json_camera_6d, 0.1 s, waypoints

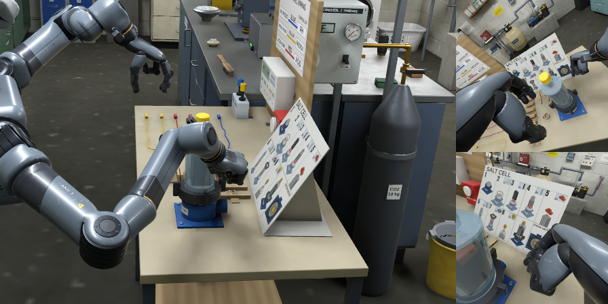R -5 71 1673, -18 63 75, 96 -6 27, 0, tips 24 44 81, 24 47 124, 6 44 75, -13 40 66. L -204 -171 1671, -6 92 38, -93 9 -36, 56, tips 17 -11 124, 27 -83 125, 6 -83 125, -13 -40 67. Camera 1744, 6 -92 -39
{"right": {"position": [-0.005, 0.071, 1.673], "rotation": [-0.214, -0.773, 0.598, 0.961, -0.055, 0.272], "gripper": 0.000, "thumb": [0.024, 0.044, 0.081], "index": [0.024, 0.047, 0.124], "middle": [0.006, 0.044, 0.075], "ring": [-0.013, 0.040, 0.066]}, "left": {"position": [-0.204, -0.171, 1.671], "rotation": [0.368, 0.379, -0.849, -0.928, 0.091, -0.362], "gripper": 0.056, "thumb": [0.017, -0.011, 0.124], "index": [0.027, -0.083, 0.125], "middle": [0.006, -0.083, 0.125], "ring": [-0.013, -0.040, 0.067]}}

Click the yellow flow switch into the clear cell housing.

{"done": true}
